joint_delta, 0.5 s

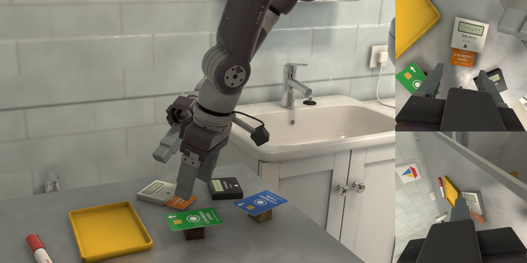R joints -15 63 54 31 108 42 -55, 589 97 945, 37 76 -54, -24 -48 -84, 0. L joints -2 35 60 67 39 3 -50, 503 169 929, 24 -5 -97, -21 -98 -1, 72. Torso joints 895. Camera 307 904 1296, 24 -91 -33, -97 -25 1

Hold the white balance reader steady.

R498540504456547519473500 L501482564419528509467500
